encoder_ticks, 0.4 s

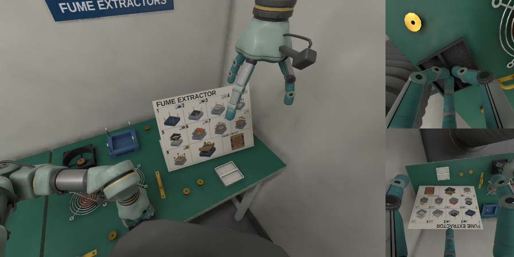R joints 117 20 -85 92 -109 128 121, 449 -56 433, 0 0 -100, 0 100 0, 142, tips 0 -82 147, 71 41 147, -71 41 147. L joints 47 53 -77 140 -163 116 80, 287 220 40, 0 0 -100, 80 60 0, 4, tips 0 13 146, 7 -5 144, -7 -5 144. Torso joints 391. Base. Head 9 44. Camera 107 15 649, 71 12 -70, 16 -99 0
3380,2273,1080,3095,803,3506,3420,142,0,-82,147,71,41,147,-71,41,147,2577,2651,1175,3639,198,3372,2959,4,0,13,146,7,-5,144,-7,-5,144,391,0,0,2048,2155,2549

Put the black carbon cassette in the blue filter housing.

3380,2273,1080,3095,803,3506,3420,142,0,-82,147,71,41,147,-71,41,147,2598,2654,1184,3652,215,3391,2956,0,0,6,142,1,-1,141,-1,-1,141,391,0,0,2048,2155,2549
